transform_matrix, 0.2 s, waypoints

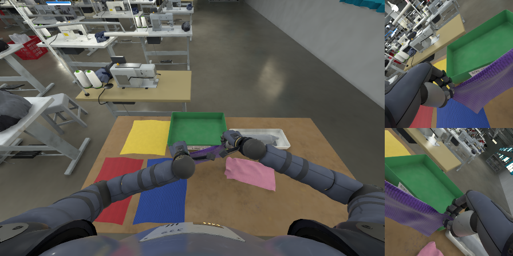R 462 -167 213, 14 3 -99, 96 25 14, 1, tips 16 42 122, 20 59 125, 4 57 125, -12 53 122, -27 55 109. L 407 44 212, 13 4 -99, -96 -25 -14, 0, tips 16 -47 121, 22 -59 125, 4 -56 124, -12 -54 121, -27 -55 109. Base. Head 0 52. Camera 125 0 785, 61 0 -79, 0 -100 0
right matrix: -0.248 0.959 0.136 0.462 0.969 0.245 0.034 -0.167 0.000 0.140 -0.990 0.213; gripper: 0.001; thumb: 0.016 0.042 0.122; index: 0.020 0.059 0.125; middle: 0.004 0.057 0.125; ring: -0.012 0.053 0.122; little: -0.027 0.055 0.109
left matrix: 0.248 -0.960 0.132 0.407 -0.969 -0.245 0.038 0.044 -0.004 -0.137 -0.991 0.212; gripper: 0.000; thumb: 0.016 -0.047 0.121; index: 0.022 -0.059 0.125; middle: 0.004 -0.056 0.124; ring: -0.012 -0.054 0.121; little: -0.027 -0.055 0.109
base: 0.000 0.000 0.000
head: -0.002 0.909

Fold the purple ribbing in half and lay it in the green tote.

right matrix: -0.231 0.961 0.154 0.464 0.973 0.228 0.032 -0.166 -0.005 0.157 -0.988 0.220; gripper: 0.000; thumb: 0.017 0.055 0.117; index: 0.020 0.049 0.122; middle: 0.005 0.053 0.123
left matrix: 0.231 -0.963 0.141 0.413 -0.973 -0.228 0.036 0.046 -0.002 -0.146 -0.989 0.219; thumb: 0.017 -0.057 0.117; index: 0.021 -0.048 0.121; middle: 0.004 -0.054 0.123; little: -0.027 -0.056 0.109
